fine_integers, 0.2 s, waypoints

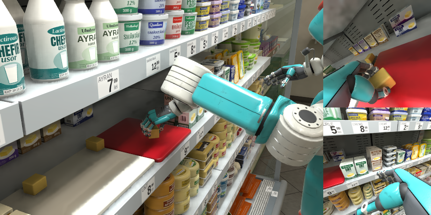R 407 -80 150, 0 82 -57, 100 0 -1, 63, tips 10 -8 81, 14 69 82, 3 70 83, -8 70 80, -19 69 68. L 421 288 47, 35 15 -92, -8 -98 -19, 25, tips 10 -12 82, 14 -48 83, 2 -47 83, -9 -47 81, -18 -44 72. Camera -401 533 421, 89 -30 -34, -32 -95 0
40746,-8048,14987,-16458,-16296,-8494,6340,983,-761,8133,1394,6941,8211,259,6984,8272,-829,7005,8029,-1857,6864,6762,42103,28780,4678,-29153,1672,-5191,2547,996,-1233,8218,1432,-4799,8283,244,-4741,8288,-865,-4671,8065,-1847,-4360,7216

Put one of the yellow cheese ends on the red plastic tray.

40696,-7968,15008,-16455,-16304,-8504,6340,982,-761,8133,1394,6941,8211,259,6984,8273,-830,7005,8029,-1857,6863,6762,42321,28837,3217,-29158,1709,-5216,1104,982,-3140,7715,1400,-3827,8072,266,-4236,8151,-820,-4316,8044,-1843,-4349,7214
